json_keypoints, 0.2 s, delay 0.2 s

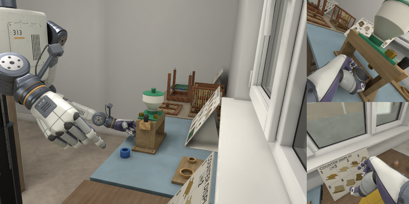R 568 -311 355, 50 50 -71, 71 -71 0, 40, tips 15 9 124, 15 85 125, 6 44 74, -10 40 66, -22 39 59. L 435 385 58, 84 -40 -36, -43 -90 0, 30, tips 15 -16 124, 15 -76 125, 7 -46 62, -10 -43 56, -22 -42 51. Base. Camera 818 -763 585, -25 93 -28, 96 27 5
{"right": {"points": [508.2, -371.3, 440.0, 546.5, -290.3, 354.8, 588.9, -332.5, 354.8], "thumb": [15.0, 9.3, 124.4], "index": [15.0, 84.6, 125.3], "middle": [6.0, 43.6, 73.9], "ring": [-9.9, 39.8, 66.3], "little": [-21.6, 39.5, 59.3]}, "left": {"points": [333.6, 432.5, 101.8, 424.0, 362.0, 58.4, 445.5, 407.4, 58.3], "thumb": [15.2, -15.8, 124.0], "index": [15.0, -76.5, 125.3], "middle": [6.5, -45.5, 62.5], "ring": [-10.1, -43.2, 55.6], "little": [-21.9, -42.0, 51.0]}, "base": [0.0, 0.0, 0.000]}

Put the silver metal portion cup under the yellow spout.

{"right": {"points": [507.9, -371.7, 439.9, 546.4, -290.8, 354.7, 588.7, -332.8, 354.7], "thumb": [15.1, 9.3, 124.4], "index": [14.9, 85.0, 125.3], "middle": [6.3, 43.5, 73.8], "ring": [-9.9, 39.9, 66.4], "little": [-21.4, 39.5, 59.3]}, "left": {"points": [369.9, 432.2, 101.2, 463.7, 368.8, 57.7, 478.5, 400.2, 57.7], "thumb": [16.3, -27.9, 122.1], "index": [16.0, -65.4, 123.7], "middle": [6.5, -45.6, 62.4], "ring": [-10.3, -43.5, 55.4], "little": [-21.5, -42.0, 51.0]}, "base": [0.0, 0.1, 0.000]}
